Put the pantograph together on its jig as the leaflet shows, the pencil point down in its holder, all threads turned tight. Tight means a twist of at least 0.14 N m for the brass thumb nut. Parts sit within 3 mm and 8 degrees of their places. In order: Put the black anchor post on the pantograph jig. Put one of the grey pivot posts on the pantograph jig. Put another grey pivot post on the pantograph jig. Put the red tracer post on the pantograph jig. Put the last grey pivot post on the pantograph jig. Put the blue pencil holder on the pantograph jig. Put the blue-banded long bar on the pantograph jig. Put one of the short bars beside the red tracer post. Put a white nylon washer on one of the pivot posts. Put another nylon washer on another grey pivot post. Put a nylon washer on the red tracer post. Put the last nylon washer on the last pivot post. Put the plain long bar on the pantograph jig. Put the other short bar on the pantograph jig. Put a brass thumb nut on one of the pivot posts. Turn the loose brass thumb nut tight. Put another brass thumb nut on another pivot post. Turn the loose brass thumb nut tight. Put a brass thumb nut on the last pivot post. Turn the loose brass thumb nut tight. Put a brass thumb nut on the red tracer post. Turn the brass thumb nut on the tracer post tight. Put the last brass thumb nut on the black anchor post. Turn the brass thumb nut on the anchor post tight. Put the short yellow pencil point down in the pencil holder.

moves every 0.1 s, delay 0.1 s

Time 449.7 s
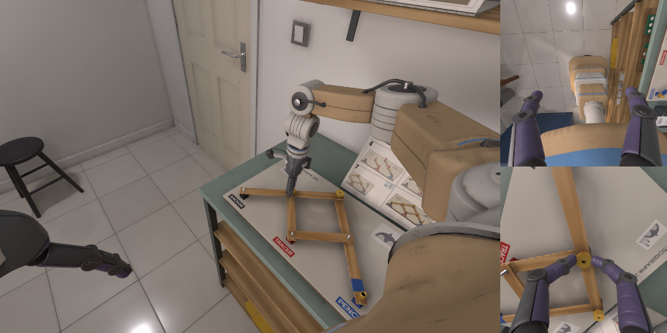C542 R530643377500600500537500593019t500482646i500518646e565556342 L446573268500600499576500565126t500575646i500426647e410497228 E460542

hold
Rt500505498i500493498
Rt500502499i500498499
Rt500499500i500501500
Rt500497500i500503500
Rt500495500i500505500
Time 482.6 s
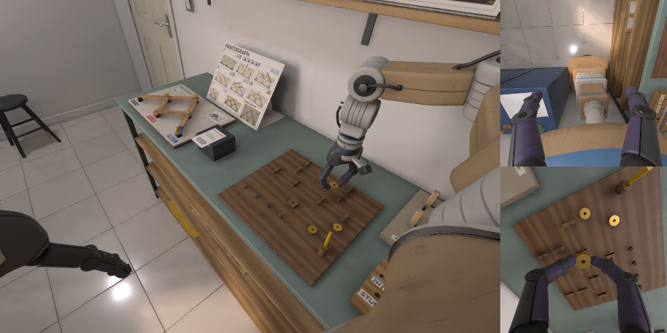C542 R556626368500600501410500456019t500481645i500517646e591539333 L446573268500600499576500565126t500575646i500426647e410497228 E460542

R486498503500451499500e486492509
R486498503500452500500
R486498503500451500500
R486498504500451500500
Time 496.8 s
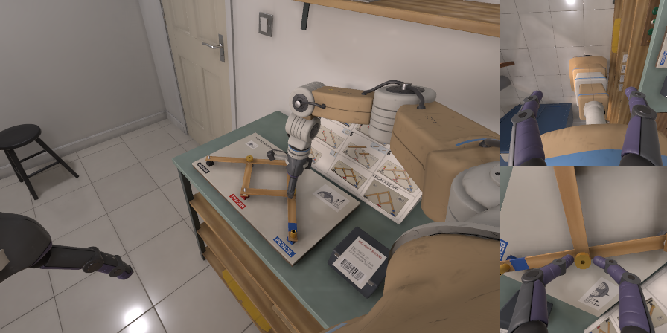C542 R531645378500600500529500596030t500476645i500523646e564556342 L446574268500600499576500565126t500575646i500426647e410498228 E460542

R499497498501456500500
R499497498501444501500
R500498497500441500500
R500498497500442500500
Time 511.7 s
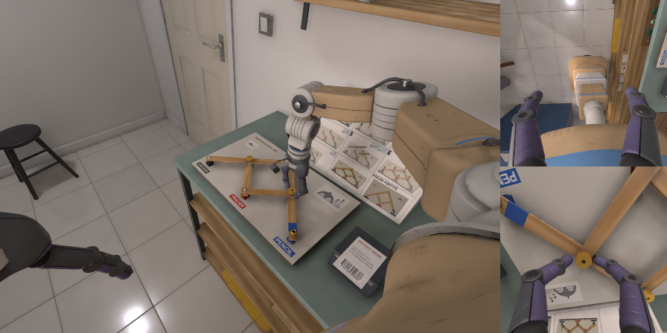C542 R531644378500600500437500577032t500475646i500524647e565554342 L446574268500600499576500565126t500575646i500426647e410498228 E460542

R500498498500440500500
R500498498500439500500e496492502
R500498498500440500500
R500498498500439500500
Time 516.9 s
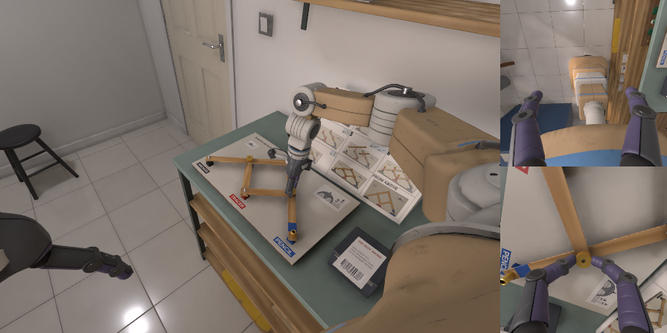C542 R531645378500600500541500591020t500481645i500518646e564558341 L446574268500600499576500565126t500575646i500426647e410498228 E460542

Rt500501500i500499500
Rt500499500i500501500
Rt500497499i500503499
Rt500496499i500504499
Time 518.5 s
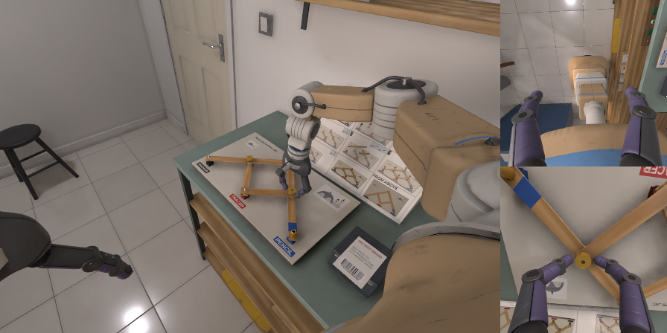C542 R531645378500600500417500556032t500475646i500524647e565553342 L446573268500600499576500565126t500575646i500426647e410498228 E460542

R500498498501441500500
R500498498501441500500e497492502
R500498498500442500500
R500498498500440499500
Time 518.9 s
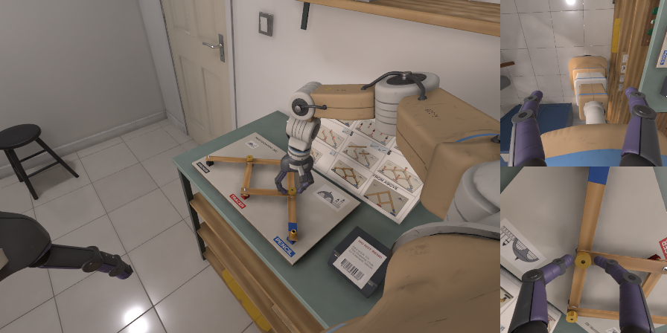C542 R531645378500600500403500474032t500475646i500524647e564551343 L446573268500600499576500565126t500575646i500426647e410498228 E460542

R500498498500440499500
R500498498500441500500
R500498499500441500500
R500498498500441500500e494493502
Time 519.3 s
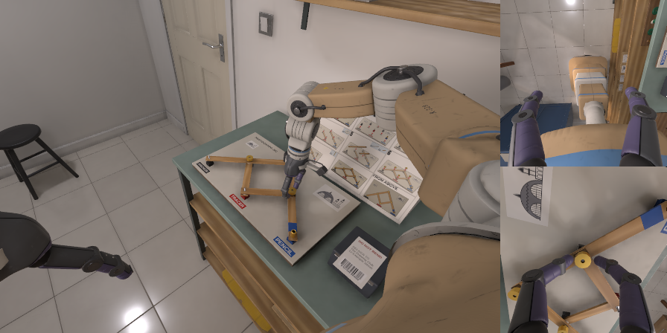C542 R531645378500600500456500410032t500475646i500524647e563548343 L446573268500600499576500565126t500575646i500426647e410498228 E460542

R500498499501440500500
R500498498501441500500
R501498498500441500500
R500498498500442500500
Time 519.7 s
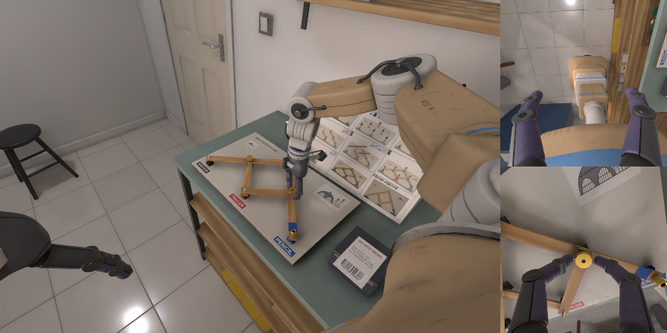C542 R531645378500600500540500408032t500475646i500524647e563545344 L446573268500600499576500565126t500575646i500426647e410497228 E460542

R500498499500441500500
R500498498500445500500t500505500i500495500
R500497499501464500500
Rt500505500i500495500
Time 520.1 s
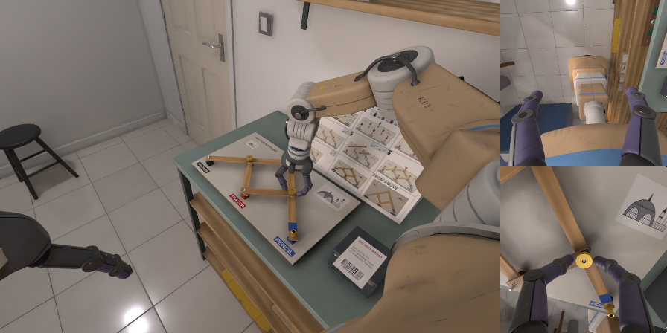C542 R531644378500600500591500458025t500479646i500521647e562543344 L446573268500600499576500565126t500575646i500426647e410497228 E460542

R500498499500498500500t500502499
R500499498500500500500t500505498i500493498
Rt500507498i500489497
R500498498500504500500
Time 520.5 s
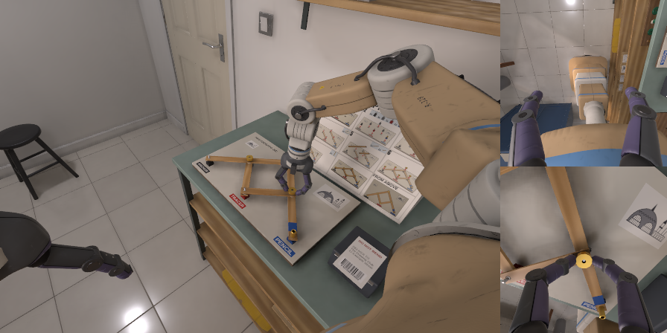C542 R531644378500600500592500460020t500482645i500518646e562543344 L446573268500600499576500565126t500575646i500426647e410497228 E460542

R500498498500524500500i500491497
R500498498500546500500
R500498498500557500500t500506498
R500498498500558500500
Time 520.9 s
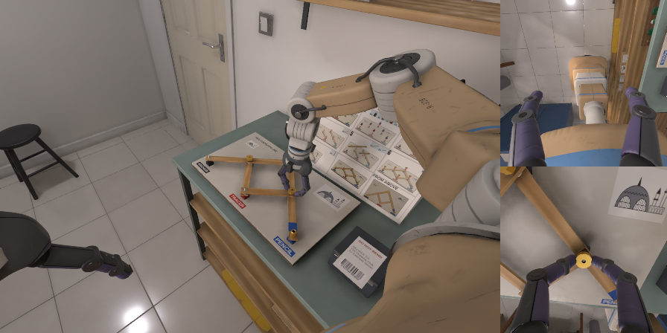C542 R531644378500600500558500419019t500482646i500518646e563545344 L446573268500600499576500565126t500575646i500426647e410497228 E460542

R500498498500560500500
R500498498500559500500
R500499498500559500500
R500498498500559500500
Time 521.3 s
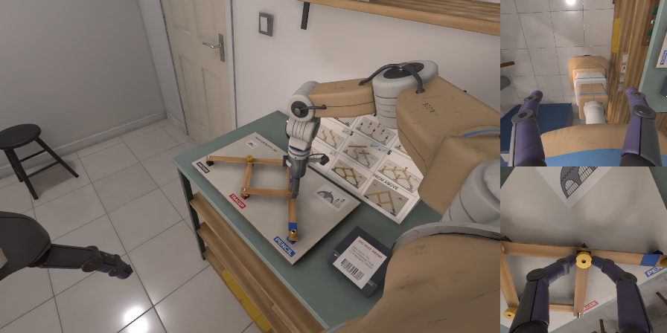C542 R531644378500600500476500403019t500482646i500518646e564549343 L446573268500600499576500565126t500575646i500426647e410497228 E460542

R499498498500559500500
R499498498500560500500e496505500
R500499498500560500500
R500498498500559500500
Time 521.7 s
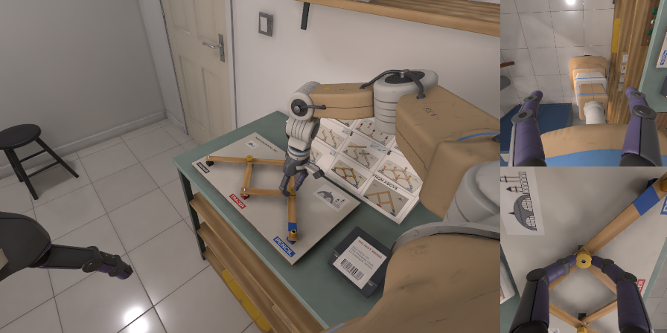C542 R531645378500600500411500455019t500482646i500518646e564551343 L446574268500600499576500565126t500575646i500426647e410498228 E460542

R500498498500559500500
R500499498500560500500
R499499498500559501500
R499498498501555501500
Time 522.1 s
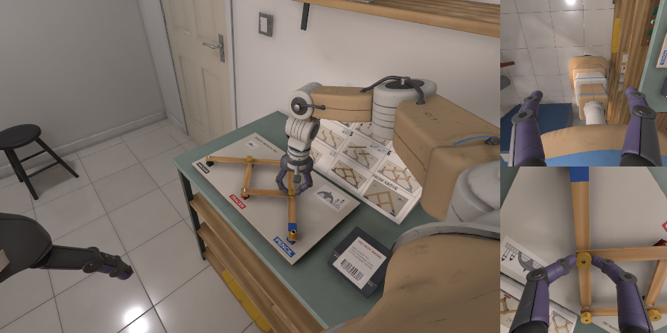C542 R531645378500600500407500538019t500482646i500518646e564555342 L446574268500600499576500565126t500575646i500426647e410498228 E460542

R500498498500536500500
hold
R500498499500502500500
hold
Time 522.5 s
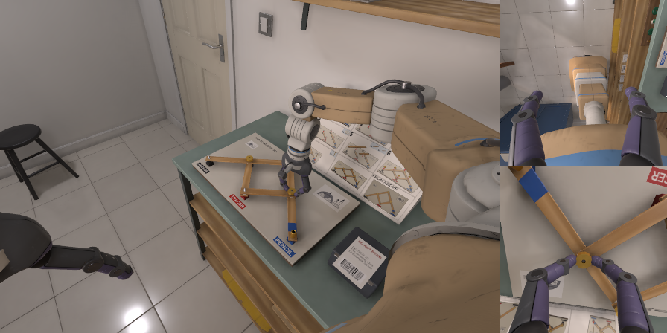C542 R531645378500600500424500565019t500482646i500518646e564556342 L446574268500600499576500565126t500575646i500426647e410498228 E460542

hold
R500498498500507500500t500509497i500488496
R500498498500514500500t500517493i500478490
R499498498501517500500t500524488i500467482
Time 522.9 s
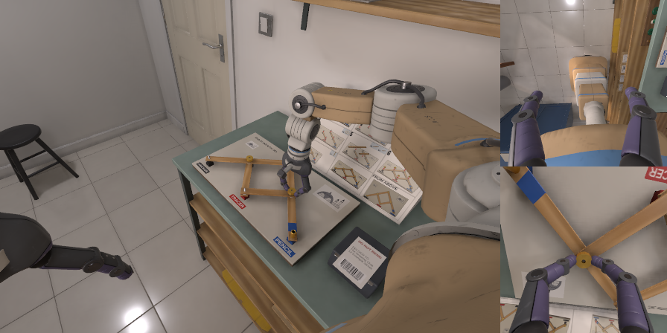C542 R531645378500600500431500572018t500482646i500518646e564556342 L446574268500600499576500565126t500575646i500426647e410498228 E460542

R499498498501517500500e498499501
R500498498500517500500t500524489i500466482
R500498498500518500500t500523489
R500498498500518500500
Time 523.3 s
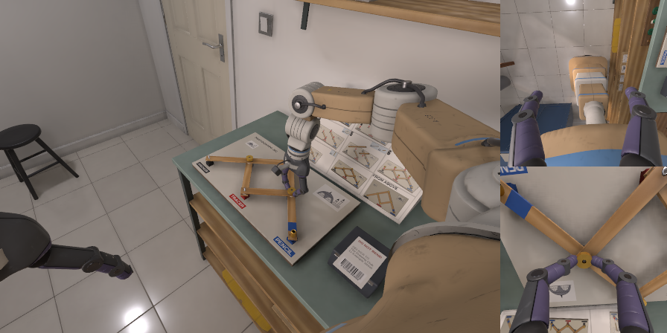C542 R531645378500600500450500587017t500484645i500518646e564556342 L446573268500600499576500565126t500575646i500426647e410498228 E460542

R500498498500517500500
R500498499500517500500
R500498498501517500500
R500498498501517500500
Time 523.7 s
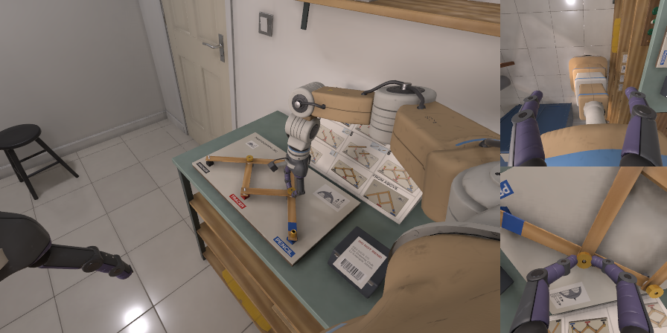C542 R531645378500600500474500596017t500484645i500518646e565556342 L446573268500600499576500565126t500575646i500426647e410498228 E460542

R500498498500518501500
R500498498500518501500e497497502
R500498498500517500500
R500498499500511500500
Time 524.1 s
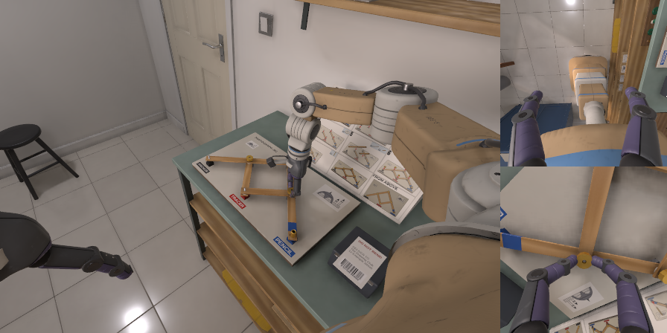C542 R531645378500600500498500600017t500483645i500518646e565556342 L446574268500600499576500565126t500575646i500426647e410498228 E460542

hold
hold
R500498498500505500500
R500498498500510500500
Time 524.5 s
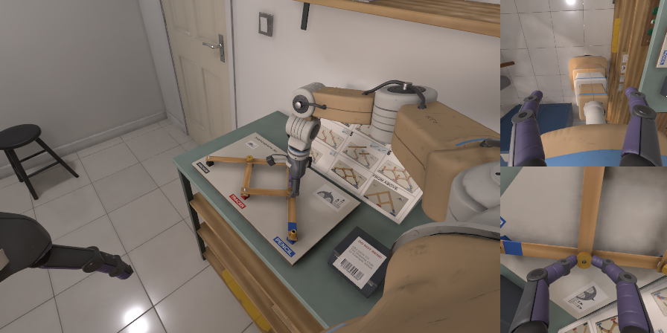C542 R531645378500600500503500600017t500483645i500518646e565556342 L446574268500600499576500565126t500575646i500426647e410498228 E460542

R500498498501508500500
hold
hold
Rt500518493i500473488
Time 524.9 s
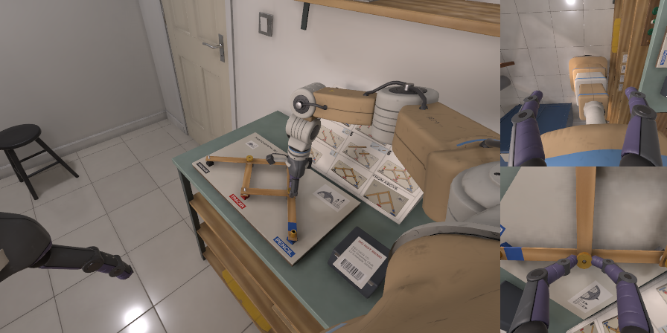C542 R531645378499600501509499600018t500483645i500518646e565556342 L446574268500600499576500565126t500575646i500426647e410498228 E460542

Rt500506498i500490497
Rt500499500i500501500
Rt500497500i500503500
Rt500496500i500504500
Rt500492500i500507500
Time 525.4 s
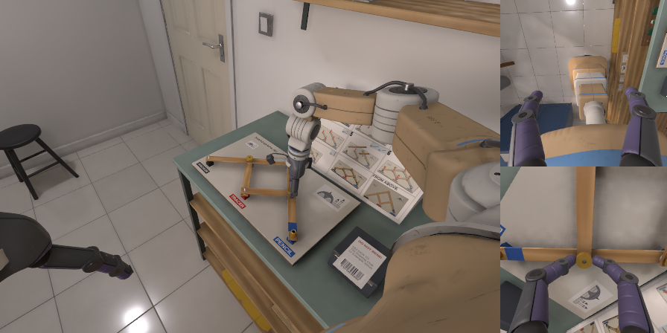C542 R531645378500600501510499599025t500479646i500521647e565556342 L446574268500600499576500565126t500575646i500426647e410498228 E460542

Rt500493500i500506500
Rt500496500
R500496498i500501500
R500488498
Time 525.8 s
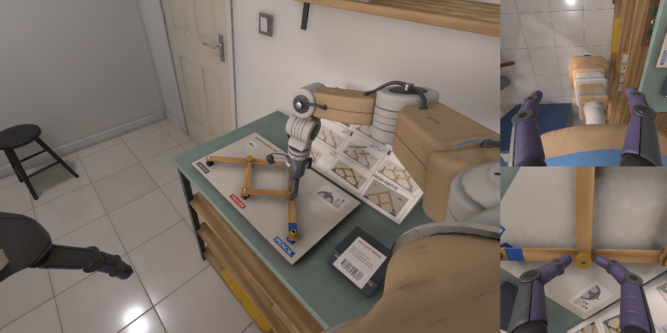C542 R531645378500600501510499599037t500473646i500527647e565556342 L446574268500600499576500565126t500575646i500426647e410498228 E460542

R501477498e500487504
R503461496500497500500e505476504
R506451493500491500500e512469501
R517462483500475499500e523469496
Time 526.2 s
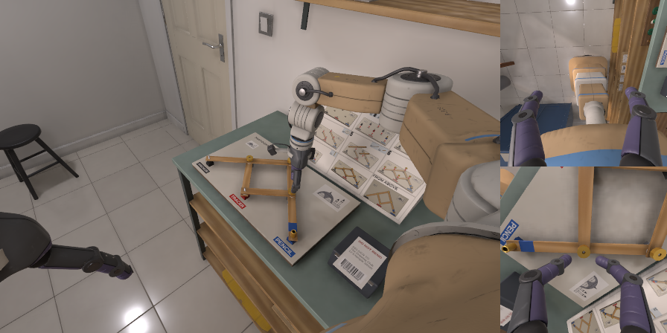C542 R532631377499600501505499600036t500473646i500527647e570547342 L446574268500600499576500565126t500575646i500426647e410498228 E460542

R527481474499460499500e531473491
R533493469499453499500e535479486 Le501500501
R533498469499453499500e534488484
R533499469499452499500
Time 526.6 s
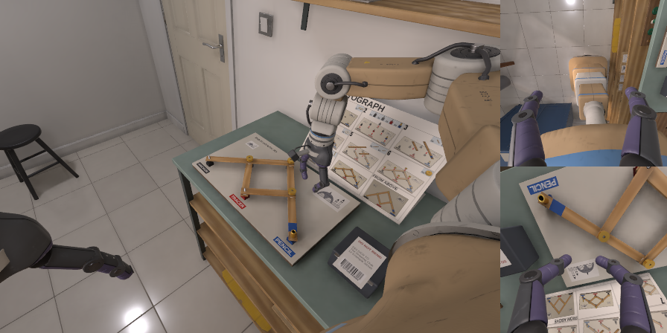C542 R544626366500600501446499584036t500473646i500527647e584539337 L446574268500600499576500565126t500575646i500426647e410498228 E460542

R532499469499451500500
R530499470499454500500
R530498472499455499500
R523498478500464499500
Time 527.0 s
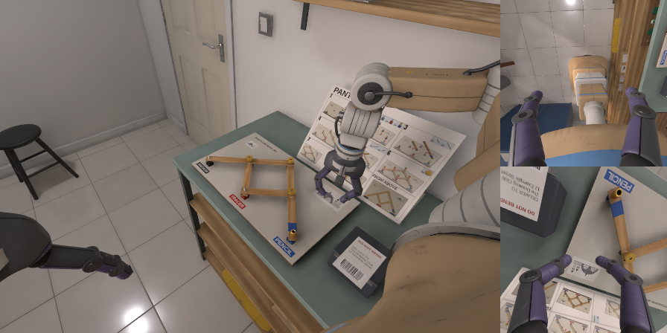C542 R557627355500600501405500532036t500473646i500527647e599541327 L446574268500600499576500565126t500575646i500426647e410498228 E460542

R516498484500475500500
R508499491499488500500
hold
hold
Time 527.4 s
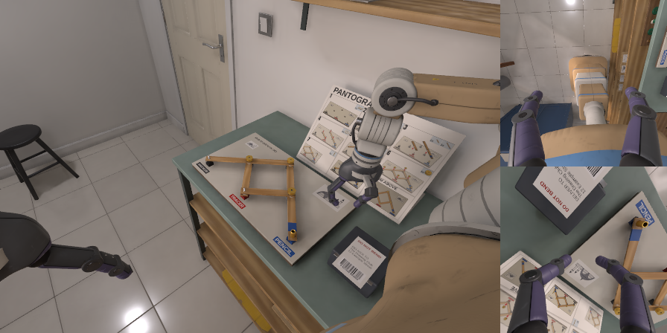C542 R561627351499600500400499509036t500473646i500527647e603543323 L445574268500600499576500565126t500575646i500426647e409498229 E460542

hold
hold
B497500500
B491500500
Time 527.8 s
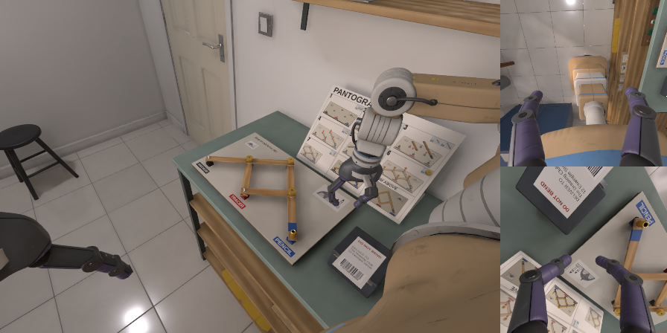C542 R562627351500600500400500510036t500473646i500527647e603543322 L446574268500600499576500565126t500575646i500426647e410498228 E460542

B483500500
B476500500
B469500500
B463500500
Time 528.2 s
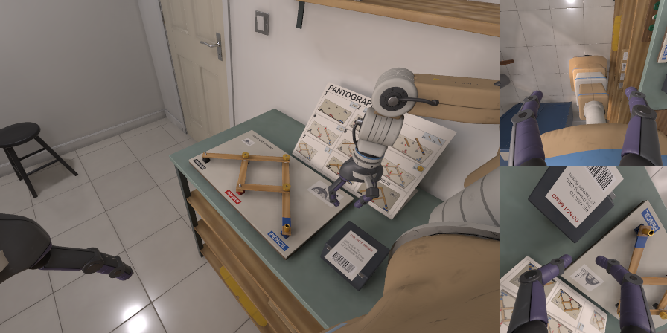C542 R562627350500600500400500510036t500473646i500527647e604543322 L446574268500600499576500565126t500575646i500426647e410498228 E460542

B457500500
B451500500
B446500499
B439500499
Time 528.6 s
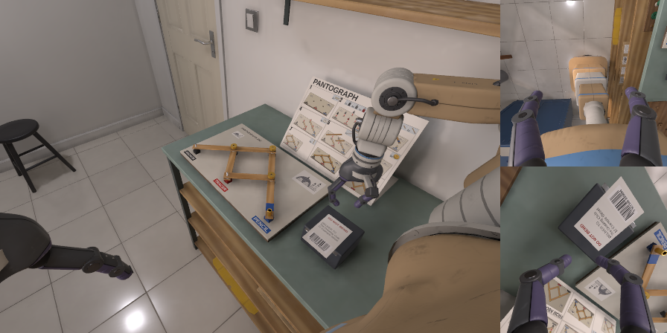C542 R562627350500600500400500510036t500473646i500527647e604543322 L446574268500600499576500565126t500575646i500426647e410498228 E460542

B436500500
B432500500
B431500499
B427500499
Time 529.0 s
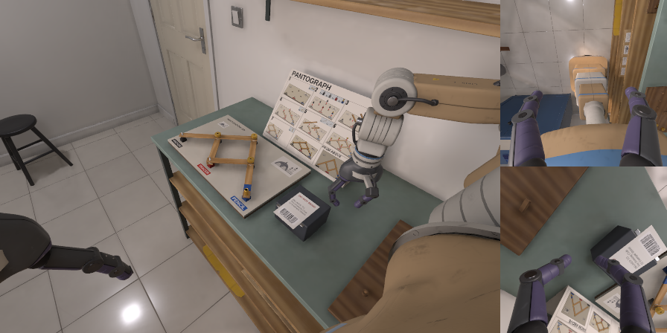C542 R562627351500600500400500510036t500473646i500527647e603543322 L446574268500600499576500565126t500575646i500426647e410498228 E460542

B426500500
B423500500
B424500499
B426500499
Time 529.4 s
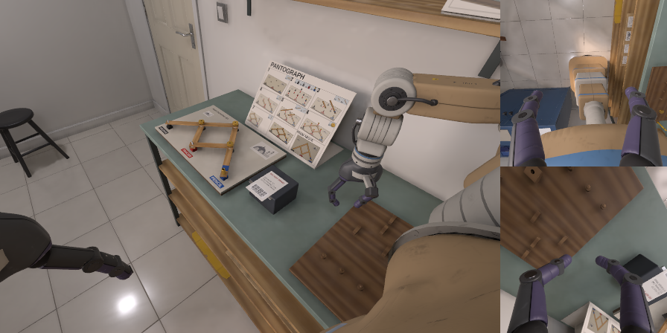C542 R561627351500600500400500510036t500473646i500527647e603543323 L446574268500600499576500565126t500575646i500426647e409498229 E460542

B426500500
B428500500
B430500499
B434500499
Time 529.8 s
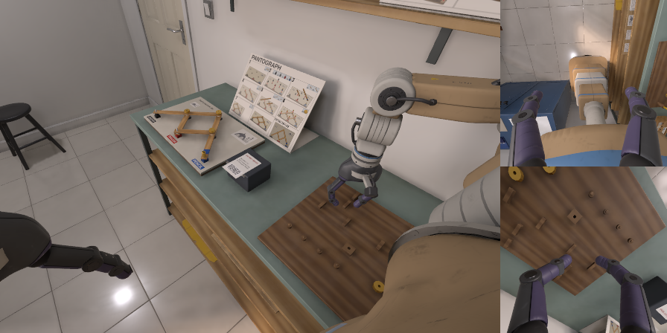C542 R561627351500600500400500510036t500473646i500527647e603543323 L445574269500600499576500565126t500575646i500426647e409498229 E460542

B437500500
B443500500
B447500500
B451500500
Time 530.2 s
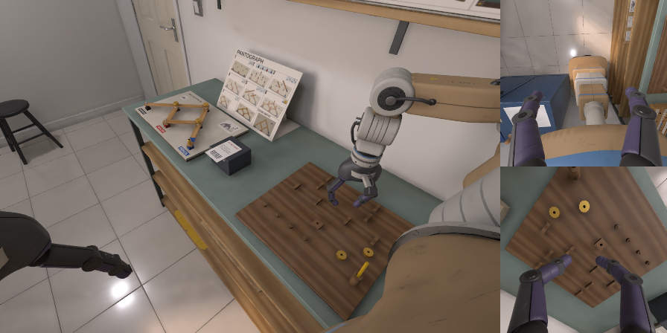C542 R561627351500600500400500510036t500473646i500527647e602543323 L445574269500600499576500565126t500575646i500426647e409498229 E460542

B458500500
B465501499
B471501499
B477500500
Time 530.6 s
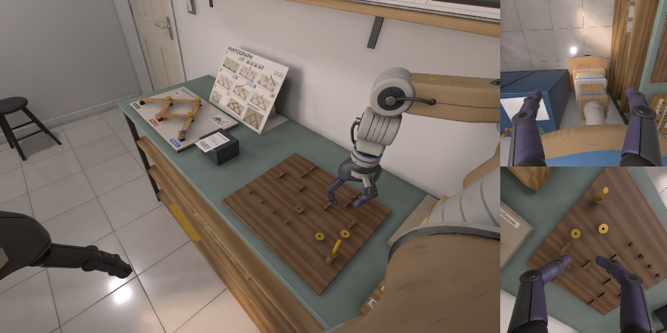C542 R561627351500600500400500510036t500473646i500527647e602543324 L445574269500600499576500565126t500575646i500426647e409498229 E460542

B485500500
B493500500
hold
hold
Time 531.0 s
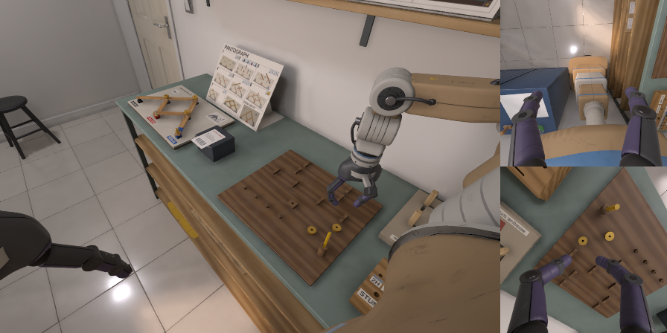C542 R561627351500600500400500510036t500473646i500527647e602543324 L445574269500600499576500565126t500575646i500426647e409498229 E460542

hold
hold
hold
hold
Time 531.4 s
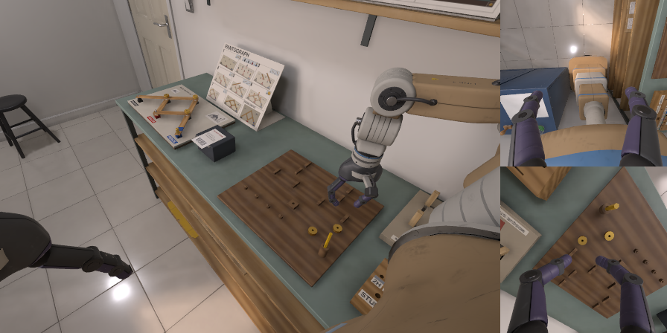C542 R561627351500600500400500510036t500473646i500527647e603543323 L446574268500600499576500565126t500575646i500426647e409498229 E460542

hold
R500500499
R500509498
R501520498
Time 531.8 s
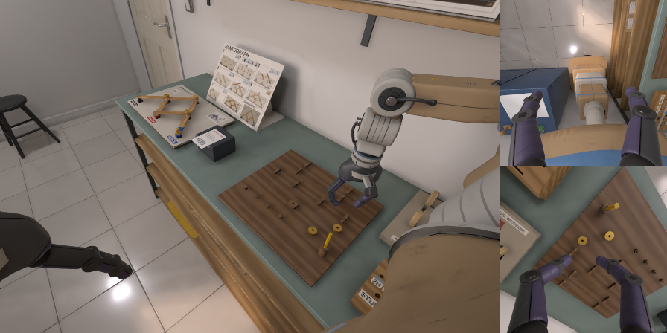C542 R561628351500600500400500510036t500473646i500527647e603543323 L446574268500600499576500565126t500575646i500426647e410498229 E460542

R501534498
R501542498
R501538498
R501528498
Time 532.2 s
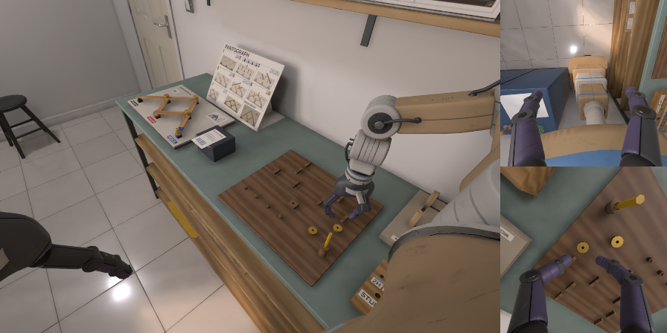C542 R562644351500600499400500510036t500473646i500526647e599544326 L446574268500600499576500565126t500575646i500426647e410498228 E460542

R501513498
hold
hold
hold
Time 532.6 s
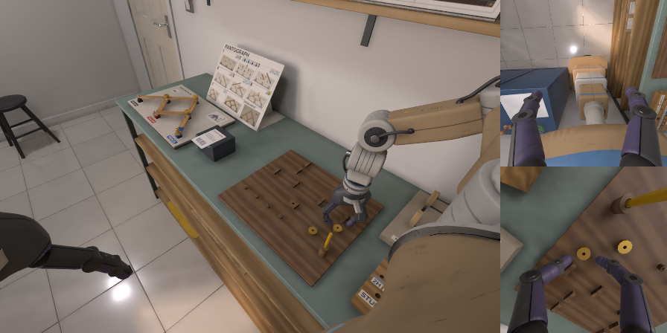C542 R562648351500600500400500510036t500473646i500526647e598545327 L446574268500600499576500565126t500575646i500426647e409498228 E460542

R499506499
R499514499
R500515499
R500511499501499500500
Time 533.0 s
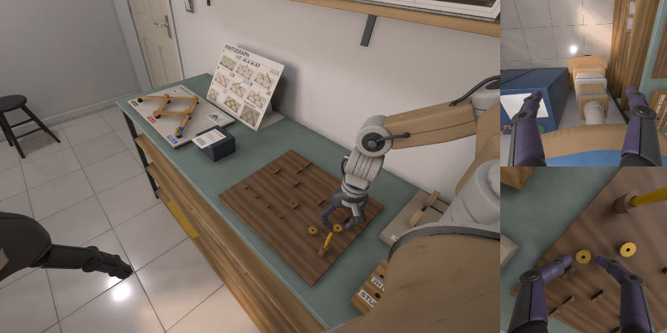C542 R562653351500600500400500510036t500473646i500526647e596546329 L446574268500600499576500565126t500575646i500426647e410498228 E460542

R500506498
hold
hold
Rt500504500i500495500
hold
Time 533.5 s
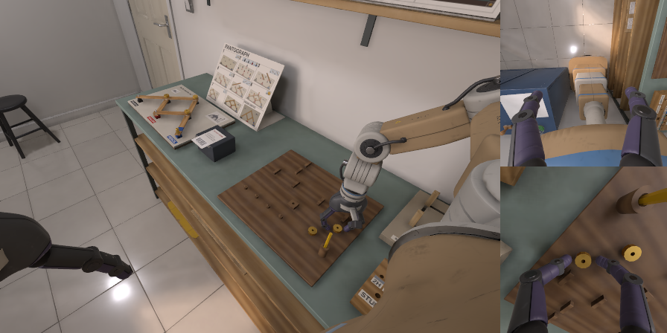C542 R562655351500600500400500509036t500473646i500526647e595546329 L446574268500600499576500565126t500575646i500426647e410498228 E460542

Rt500504500i500495500
Rt500504500i500495500
Rt500504500i500495500
Rt500504500i500495500
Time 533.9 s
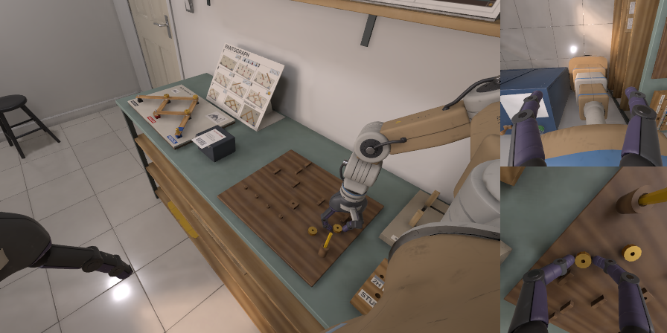C542 R562655351500600500400500509024t500479646i500520647e595546329 L446574268500600499576500565126t500575646i500426647e410498228 E460542

Rt500499500i500495500
Rt500502499i500495498
Rt500507498i500489496
Rt500512496i500485494
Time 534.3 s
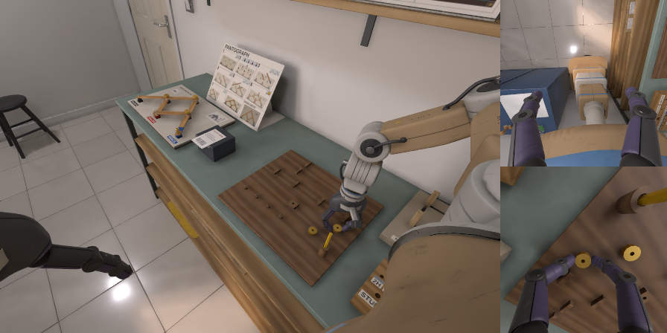C542 R562655351500600500400500509021t500479646i500517647e595546329 L446574268500600499576500565126t500575646i500426647e410498229 E460542

hold
Rt500511496i500485494
hold
hold
R500488499
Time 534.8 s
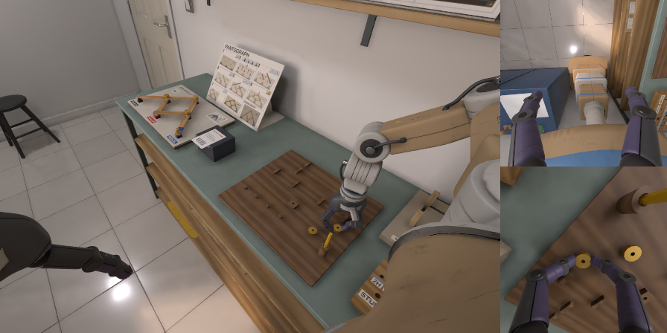C542 R562655351500600500400500509019t500481645i500517646e595546329 L446574268500600499576500565126t500575646i500426647e410498228 E460542

R500476499
R500461498
R499448498500499500500
R496443500500493500500
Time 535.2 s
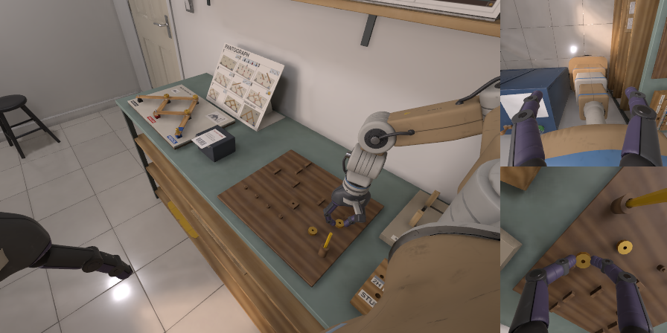C542 R562643350499600501400499509019t500481645i500517646e601544324 L446574268500600499576500565126t500575646i500426647e409498228 E460542

R491448501499484499500
R483467504499469499500
R476487506499457499500
R473497507500451499500
